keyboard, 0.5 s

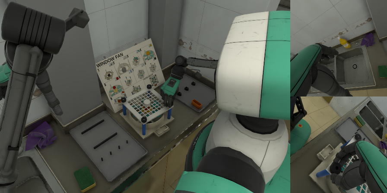R 136 811 813, -1 100 0, -58 0 -82, 22, tips 14 27 124, 23 64 125, 7 63 125, -10 40 64, -21 39 58. L -229 332 340, 0 100 0, 87 0 -49, 96, tips 15 12 123, 21 -106 124, 4 -106 125, -13 -107 122, -28 -104 102. Base. Camera 1719, 0 69 73, 100 -1 0

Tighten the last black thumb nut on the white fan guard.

R> r1 s1 e54 x16 thumb 1 6 -1 index 0 -2 0 middle -1 -4 -2 ring 0 0 -4 little 0 1 -3
